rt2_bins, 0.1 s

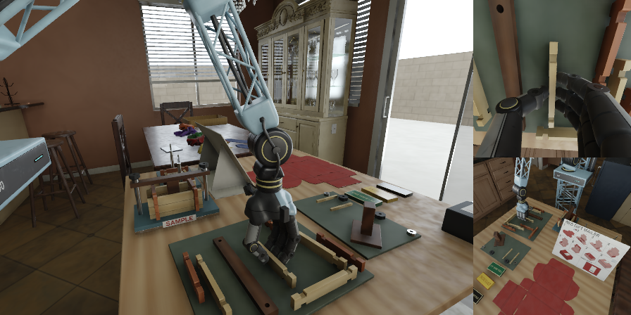R 671 -143 39, 1 0 -100, 100 7 1, 7, tips 0 -16 176, 30 14 178, 0 14 178, -30 16 178. Base. Camera 411 -574 439, 37 88 -29, 92 -40 -4

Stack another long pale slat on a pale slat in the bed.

0 128 128 135 128 128 128 255 128 128 128 128 128 128 128 128 128 128 128 128 128 128 128
